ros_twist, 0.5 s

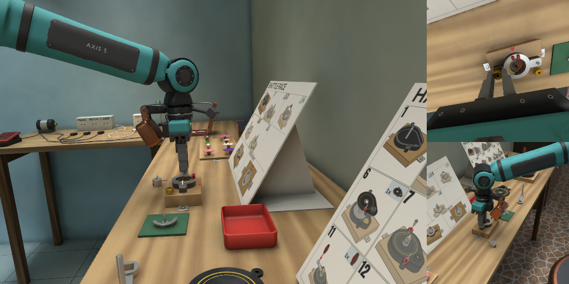R 522 448 69, 0 0 -100, 23 -97 0, 18. Camera 776 -276 284, -23 95 -20, 97 22 -5

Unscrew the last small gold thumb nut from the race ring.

twist: {linear: {x: -0.042, y: -0.003, z: 0.015}, angular: {x: 0.00, y: 0.00, z: 0.04}}
gripper: {position: 0.000}
